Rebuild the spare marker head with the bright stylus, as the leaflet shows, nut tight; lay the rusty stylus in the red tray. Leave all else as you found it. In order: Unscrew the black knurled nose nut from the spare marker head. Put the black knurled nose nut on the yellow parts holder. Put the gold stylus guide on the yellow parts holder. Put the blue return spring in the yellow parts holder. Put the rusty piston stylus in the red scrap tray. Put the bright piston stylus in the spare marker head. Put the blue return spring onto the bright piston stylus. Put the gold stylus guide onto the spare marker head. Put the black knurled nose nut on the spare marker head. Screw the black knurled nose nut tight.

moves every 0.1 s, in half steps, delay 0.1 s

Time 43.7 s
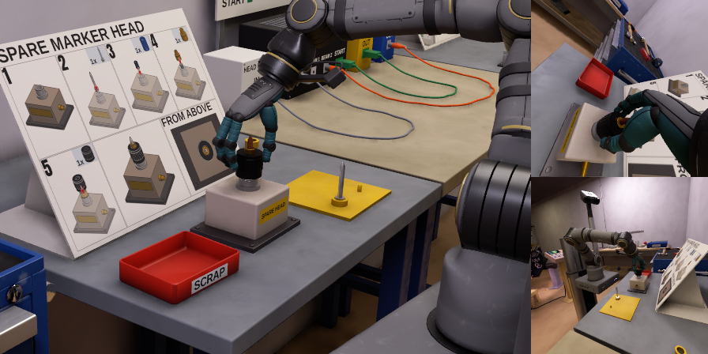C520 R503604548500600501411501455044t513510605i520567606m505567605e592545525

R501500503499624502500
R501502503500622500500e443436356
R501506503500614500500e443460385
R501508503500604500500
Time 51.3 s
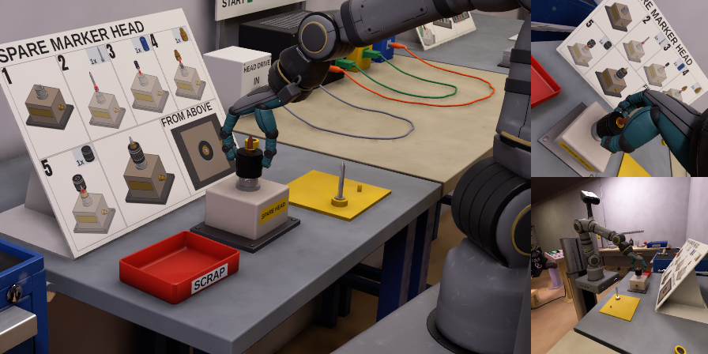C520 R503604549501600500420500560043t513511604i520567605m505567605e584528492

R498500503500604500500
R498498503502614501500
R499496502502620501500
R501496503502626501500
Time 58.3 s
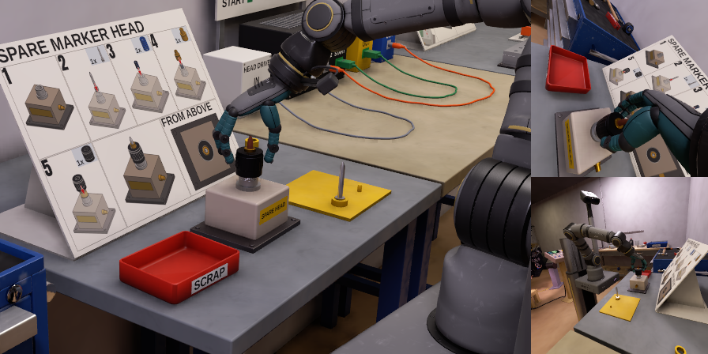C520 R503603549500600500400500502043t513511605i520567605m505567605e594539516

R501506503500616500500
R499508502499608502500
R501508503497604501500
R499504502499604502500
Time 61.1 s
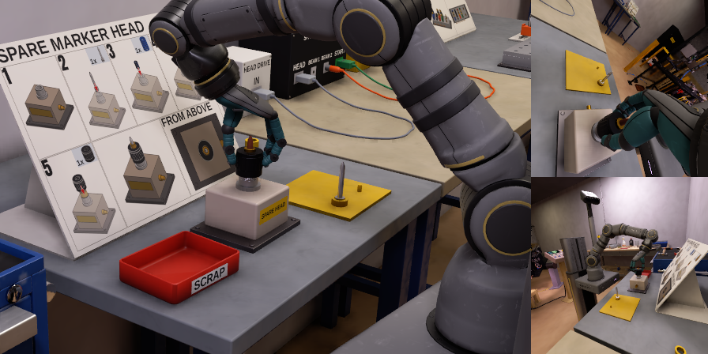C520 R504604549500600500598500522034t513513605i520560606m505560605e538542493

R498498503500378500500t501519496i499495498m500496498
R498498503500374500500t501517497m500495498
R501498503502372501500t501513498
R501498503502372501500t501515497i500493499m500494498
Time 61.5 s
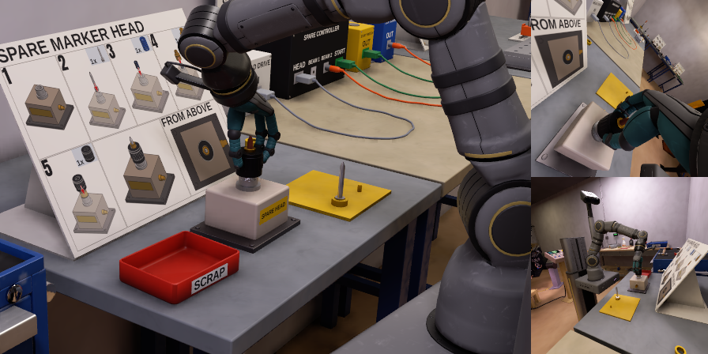C520 R503604549500600500558500581032t513516604i520560605m505560605e551533488

R499498502500372500500t501516497
R499498502500372500500t501517496i499492499m500493498
R499498502500372500500
R499498502499374502500
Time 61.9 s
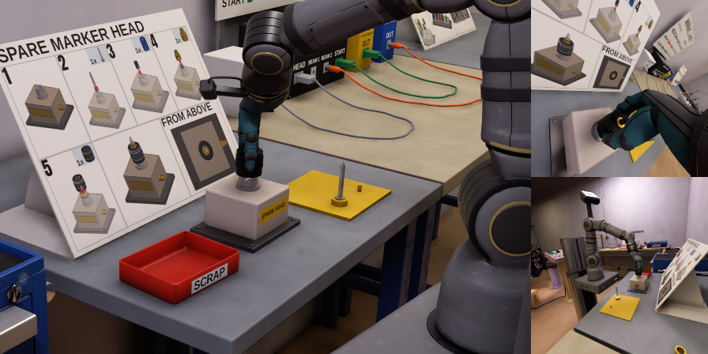C520 R503604549501600500484500599031t514516604i520561605m505560605e571527487

R499496502501382503500e568504527
R498496503501390503500e563510553
R498494503501392503500
R499494502500384500500e581548629
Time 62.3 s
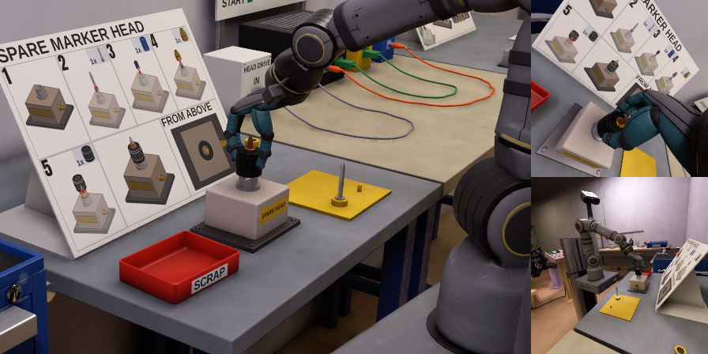C520 R503604549500600500423500564031t514517604i520561606m505560605e583528491

R497496501500376500500
R498498499500372500500
R498498499500372500500
R498496499500372500500
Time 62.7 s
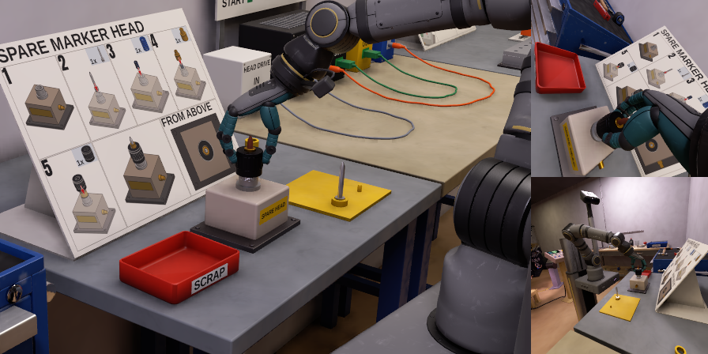C520 R503603549500600500400500495031t514517604i520561606m505560605e597539515

R500498500500394500500
R500498500500436500500t499516497
hold
R501496498501494498500
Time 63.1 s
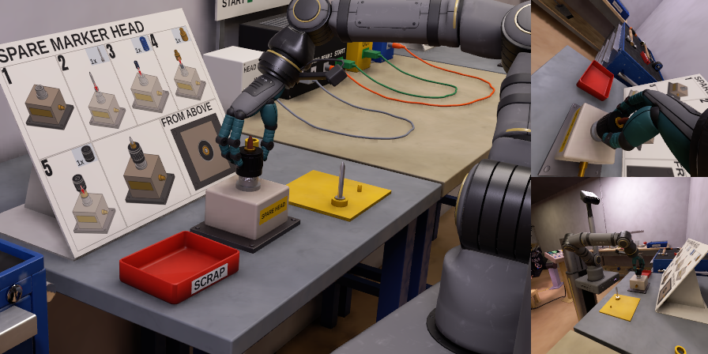C520 R503603549499600500418499442031t514516604i520561606m505560605e594554533

Rt499514497i499493498m501495498
Rt499511498i500494499m501496499
R500496500500502500500t500506499i500497499m500498499
R500496500500508500500t501500500i500500501m499499500
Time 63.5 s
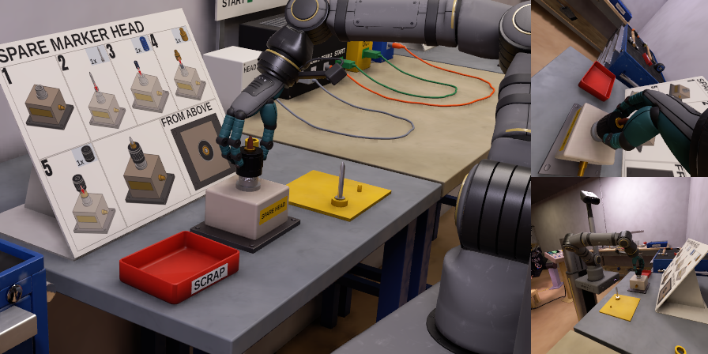C520 R503603548500600500419500442032t513516605i520561605m505560605e593555534

R500498500500524500500t501499500i499501500m499500500
R500498500500546500500t501499500i499502500m500501500
R500498500500572500500t500498500i500502500m500502500
R499498502500598500500t500498500i500503500m500503500
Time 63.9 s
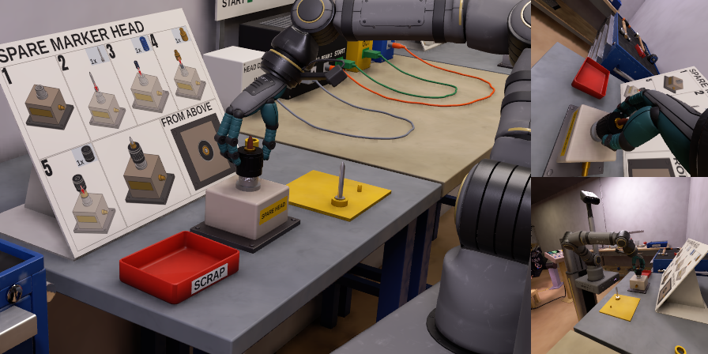C520 R503603548500600500410500457036t513514605i519562606m504561605e595552531

R499498502500618500500t500496500i500505500m500505500
R499500502500626500500t500498500
R502502501500624500500m501503500e432410337
R501506503500618500500e424440360
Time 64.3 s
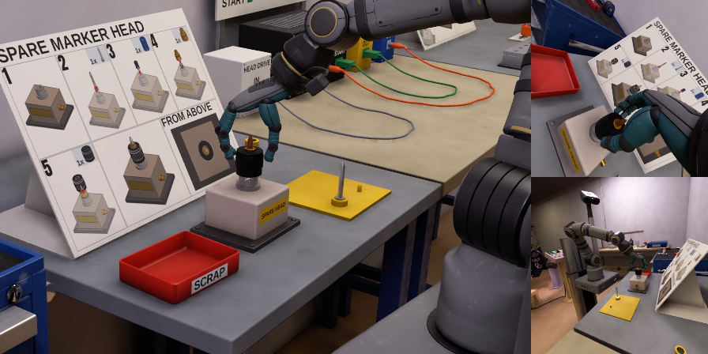C520 R503602549500600500403500525043t513511605i520567606m505566605e595536510

R501508503500614500500
R501508503499612502500
R499506502499612502500
R499502502502618501500
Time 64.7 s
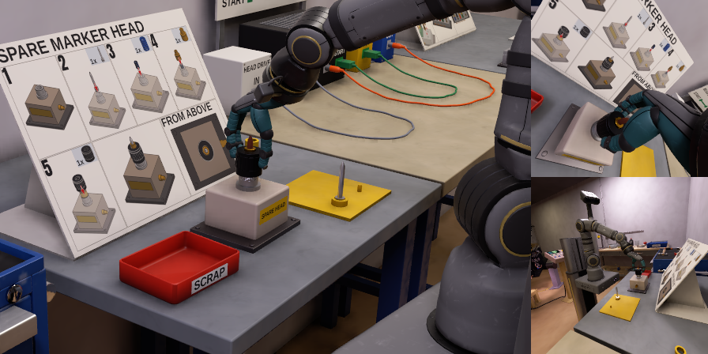C520 R503603549501600499442501581044t513511605i519568606m505567605e582528490

R498498503502624501500
R501496503503628499500
R501496503502628501500
R500498500500628500500e383528493
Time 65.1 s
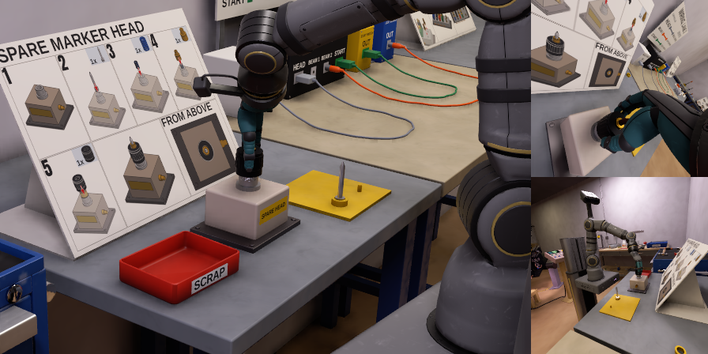C520 R503604549500600500513500599044t513511605i519568606m505567605e569528487

R500498500500628500500
R499498497501628498500
R501498498501628498500
R501500498500628500500
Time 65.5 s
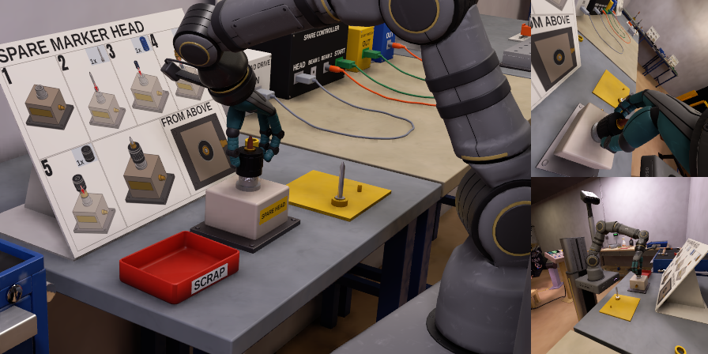C520 R504604549500600500579500561044t513511605i519568606m505567605e549534487

R500500500499622502500
R500500500497588501500i500499500
R499498502498546499500
hold
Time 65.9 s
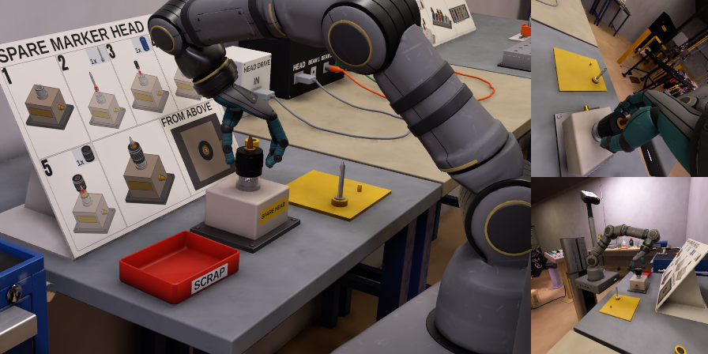C520 R503604549500600500600500500044t513511605i519567606m505567605e535544493

R500498500
hold
Rt500503500i501497500m500498500
R502500501499498502500t500505500i501495500m500495500
R502500501499496502500t500505500i500495500m500495500
R502500501500492500500t500505500i500494500m500495500
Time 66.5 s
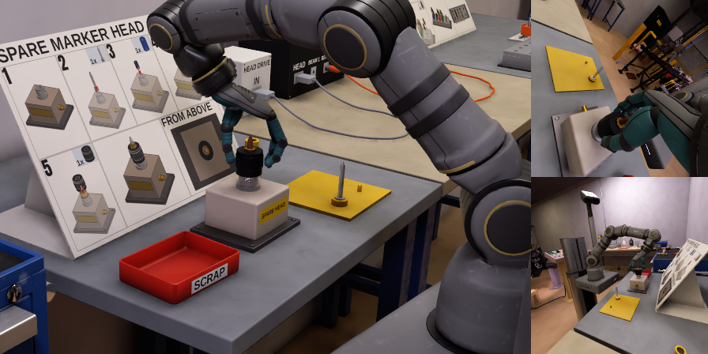C520 R503604548500600500600500497039t513513605i520565606m505565605e534545494

R501498503500484500500t500500499i500493500m500495500
R501498503500468500500t500499500i500493500m500495500
R501498503500448500500t500506499i499497499m500498499
R499498502500418500500t501513498i499495498m500496498
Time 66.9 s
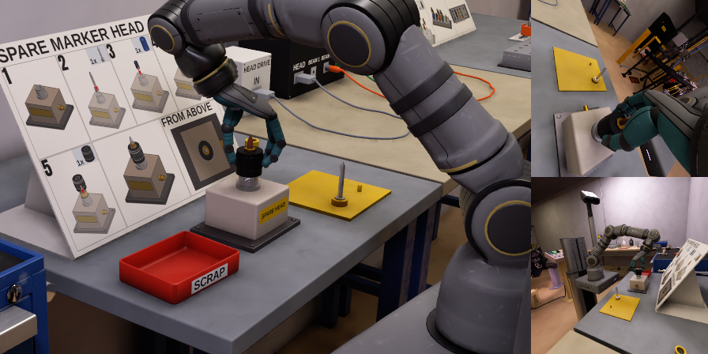C520 R504604549500600500600500507034t513513604i520560606m505560606e535544493

R499498502500392500500t502520496i499493497m500494497
R499498502500374500500
R499498502500366500500i499491498m500493498
R499498502500364500500
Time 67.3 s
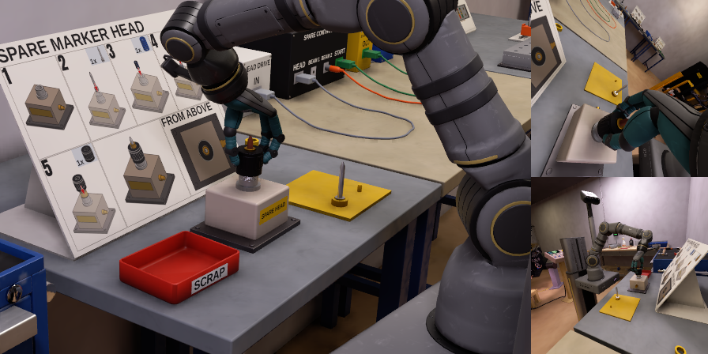C520 R503604549500600500580500560032t513516604i520560605m505560605e545535487

R500498500500364500500
R500500500499366502500
R500500500499368502500
R499498502499370502500
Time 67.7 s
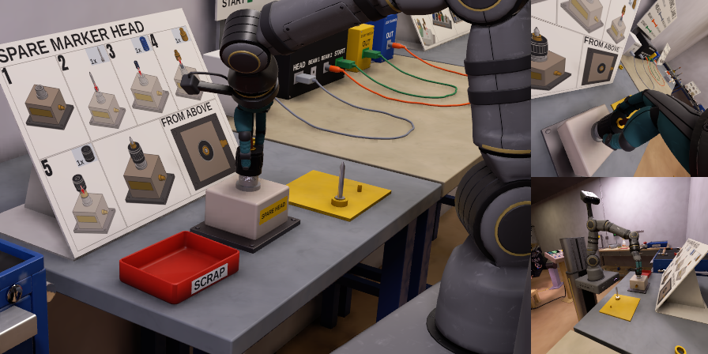C520 R503604549501600500509500600031t513516604i520560605m506560605e567528487

R499494502501372503500e586502522
R499492502501376503500
R501492503501382503500e575518572
R500496504501404503500e562524581
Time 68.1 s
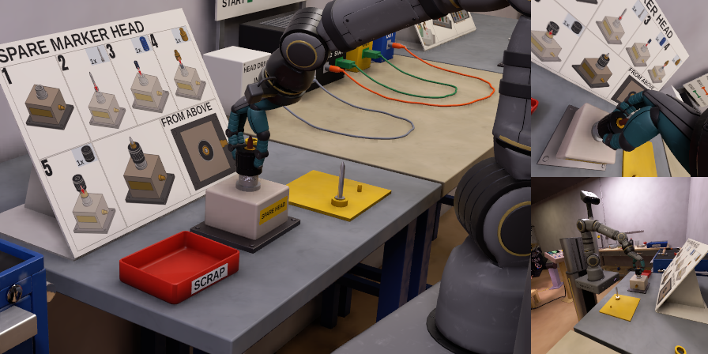C520 R503603548501600500436501576031t513516604i520560605m506560605e582528490

R501500503499440502500
R501502503500474500500
hold
hold
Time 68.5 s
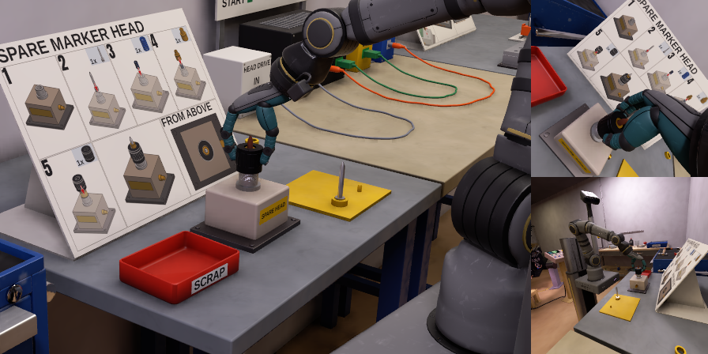C520 R503603549500600500409500542031t513516604i520560605m506560605e591531501

R499500502
hold
hold
R500496500
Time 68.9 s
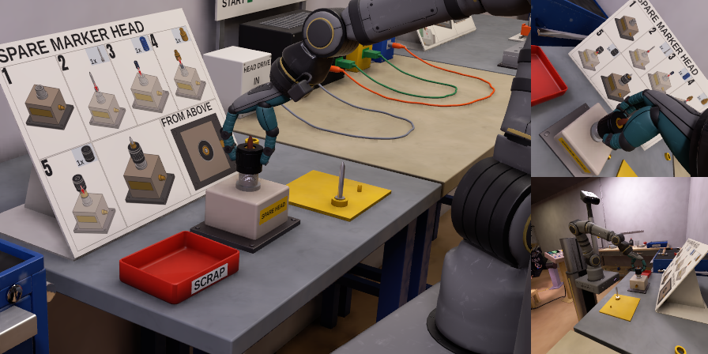C520 R503603549500600500409500542031t513516604i520560605m506560605e591531501

R500490500
R502484501
R501478503
R499470502
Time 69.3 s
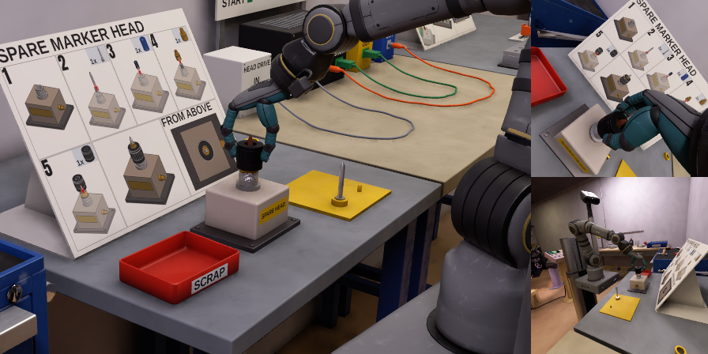C520 R503601549500600500409500542031t513516604i520560605m506560605e591531500

R499460502
R499442502
R501426503
R505414508
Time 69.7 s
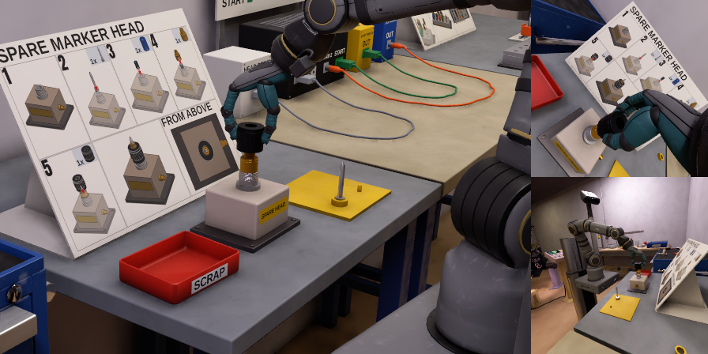C520 R503593549500600500409500542031t513516604i520560605m506560605e593531500

R510416518
R526456548
R543506578e509512530
R554546597e511518545
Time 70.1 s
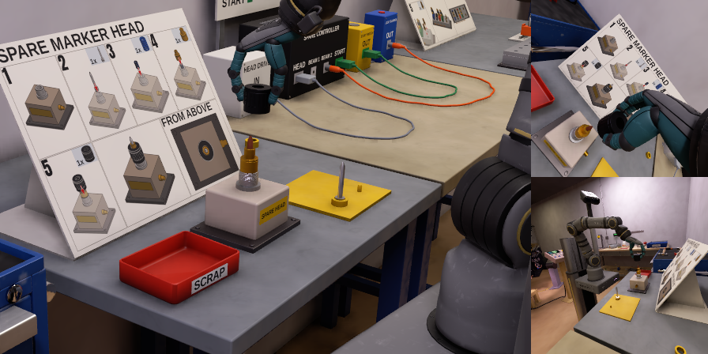C520 R506582554500600500409500542031t513516604i520560605m506560605e594531499

R556564601
R554576597
R550584592
R545594581
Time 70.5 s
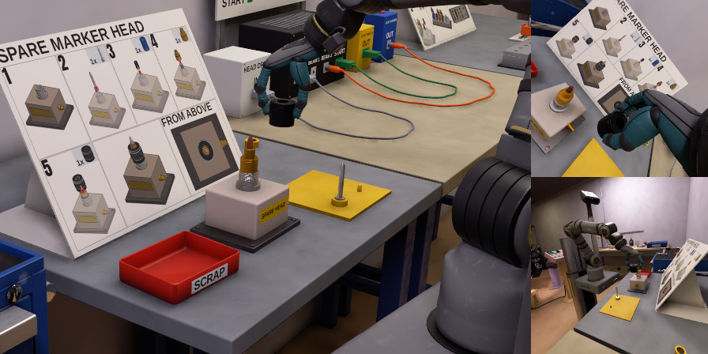C520 R515593571500600500409500542031t513516604i520560605m506560605e597535508

R540602571
R530604553
R519602536
R510584518
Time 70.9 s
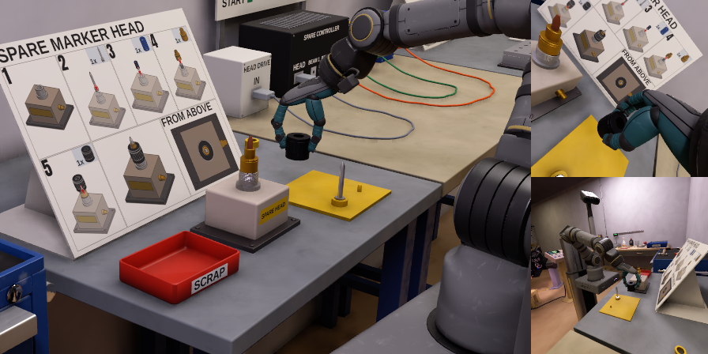C520 R522611582500600500409500542031t513516604i520560605m506560605e599543519

R503564507
R500542500
R500528500
R500518500
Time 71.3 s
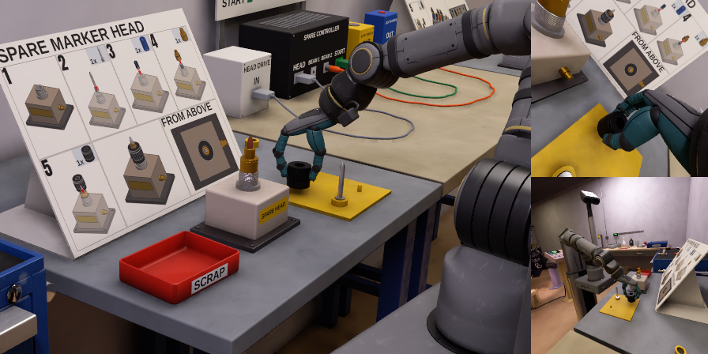C520 R523622584500600500409500542031t513516604i520560605m506560605e600547524

R499512502
hold
hold
hold
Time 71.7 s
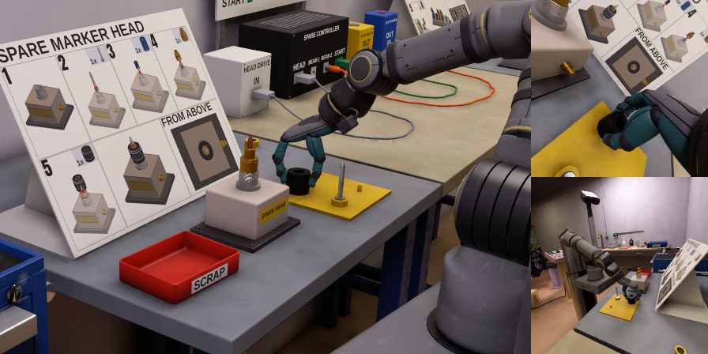C520 R523624584500600500409500542031t513516604i520560605m506560605e600548525

R500498500t502512498i499493499m500494498
R500496500t501504500i500497500m500498500
R500492500t500499500i500501500m500501500
R500486500t499499500i500501500m500502500
R500476500t500499500i500502500m500502500
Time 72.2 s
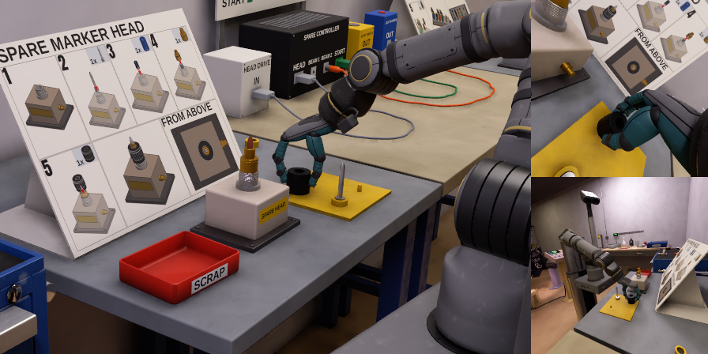C520 R523624584500600500409500542033t513515605i521561606m506561605e600547525

R498462499t500499500i500502500m500502500
R497438498t500499500
R495416492500502500500i500502500m500502500
R489398481500504500500t500501500
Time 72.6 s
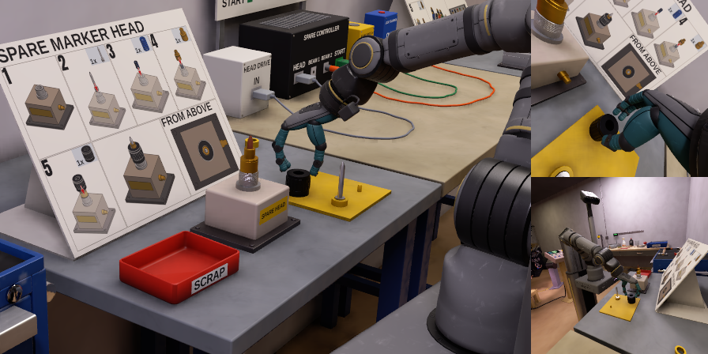C520 R523618584500600500409500542037t513513604i521563606m506563605e600546523

R481388466500506500500t500501500
R469390452498506499500i499501500
R464396438498506499500
R457406427
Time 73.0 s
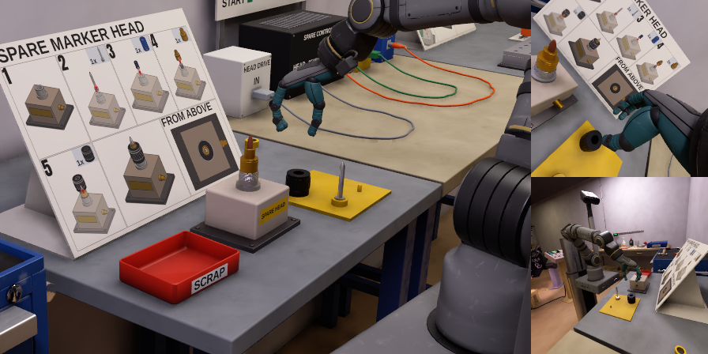C520 R520599579500600501410499545038t513514604i520564606m506564605e598539514

R452418416500504500500
R445434408500506500500
R443452404
R445488405497506501500
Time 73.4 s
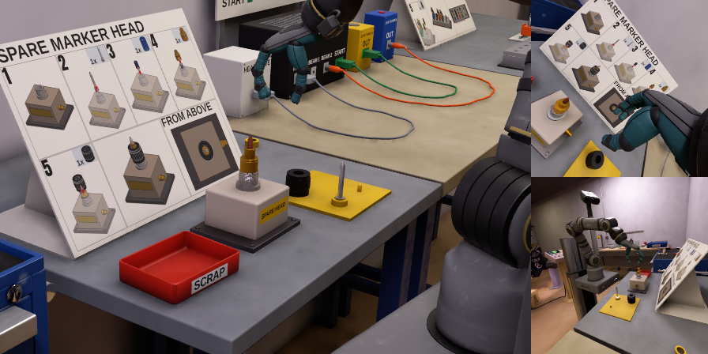C520 R512583565500600501412499547038t513514604i520565606m506564605e594532502

R452524416497504501500
R468568443498506499500
R484594473e483496494
R495596492500506500500e480496501
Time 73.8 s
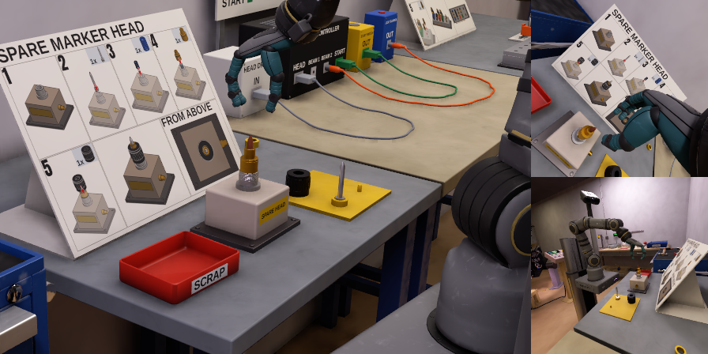C520 R503586550500600501414500550038t513514604i520565606m506564605e592530495

R500580500e480496501
R502556501499506502500
R501540503
R501526503500504500500
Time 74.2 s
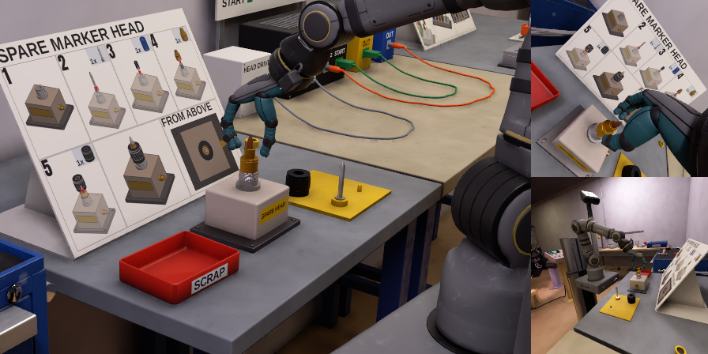C520 R503600549500600500415500553038t513514604i520565606m506564605e588529495

R499516502
R500508500
R499504502
hold
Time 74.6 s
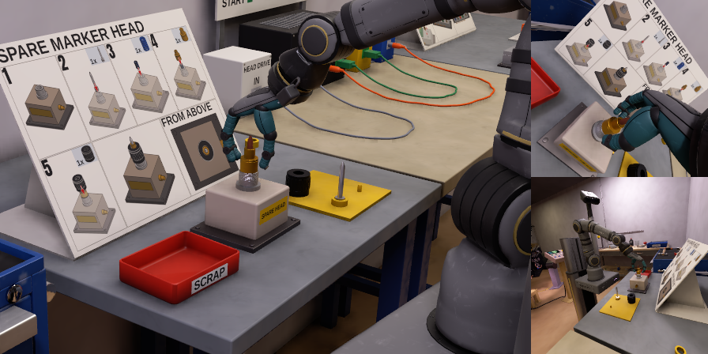C520 R503604549500600500416500555038t513514604i520565606m506564605e586529495

hold
hold
Rt500503500i500496500m500497500
Rt500505500i500494500m500495500
Ri500494500m500495500
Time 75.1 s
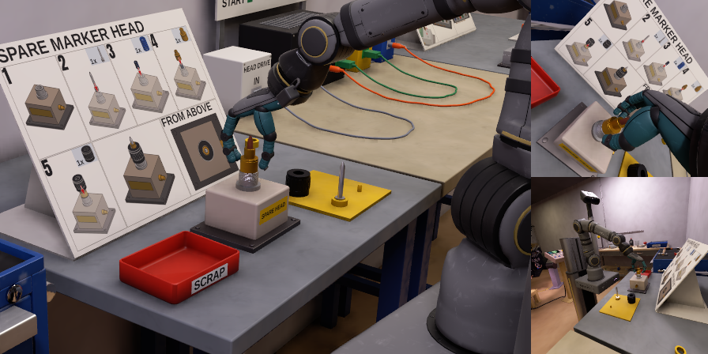C520 R503604549500600500416500555035t513515604i520563606m506563605e585529495

Rt500505500i500494500m500495500
Rt500504500i500494500m500495500
Rt499504500i500494500m500495500
Rt499504500i500493500m500495500
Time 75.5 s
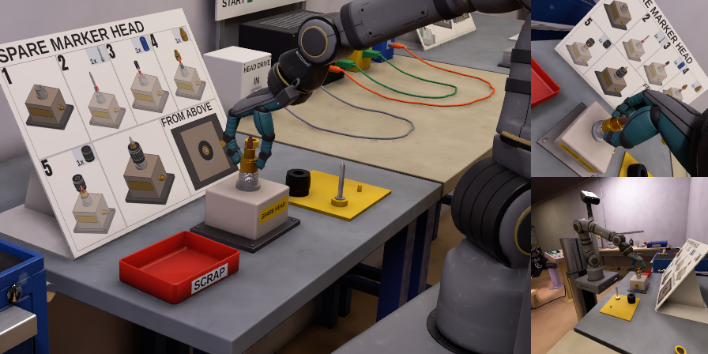C520 R503604549500600500416500555024t513520605i520556606m506557605e585529495

Rt499500500i500498500m500495500
Rt500499500i500499499m500495500
Rt500502500i500496499m500499500
Rt501508499i500494499m500499499
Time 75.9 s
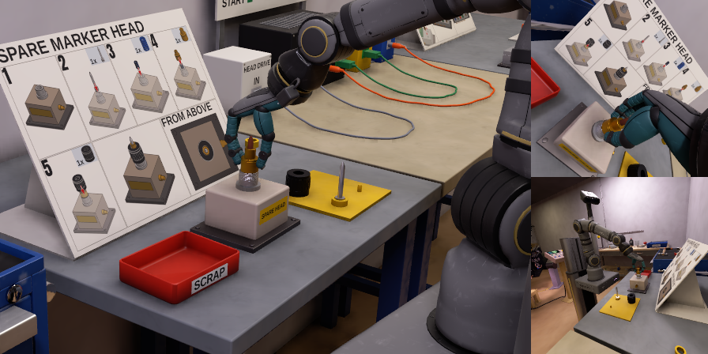C520 R503604549500600500416500555021t512519605i520554606m506552606e585529495

Rt501512497i499493498m500498498
Ri499494498
R500496500i499494498m499496498
R500490500t501510498
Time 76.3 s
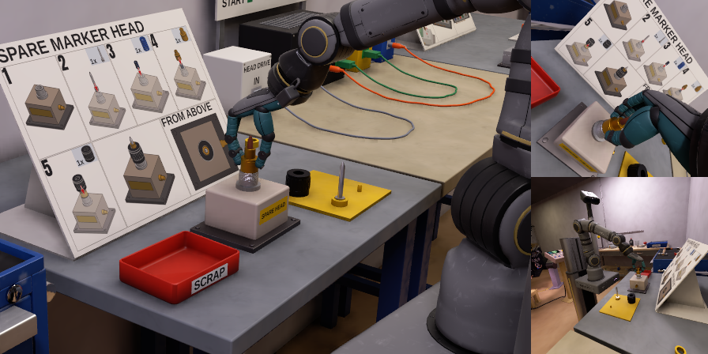C520 R503604549500600500416500555019t512521604i521552606m506553605e585529495

R500484500
R501478503
R501468503
R501458503i498493499m500495499
